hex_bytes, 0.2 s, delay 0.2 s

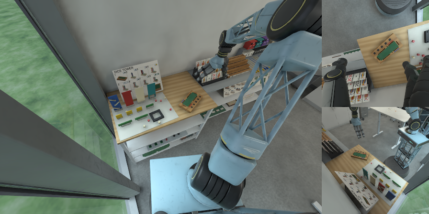R 384 603 733, 0 100 0, -100 0 -10, 152, tips 0 -93 176, 30 125 156, 0 90 178, -30 125 156. Camera 928, 0 80 60, 100 0 0

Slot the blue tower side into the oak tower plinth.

70A8C07B6800800800000800800800800800800800800800800800800
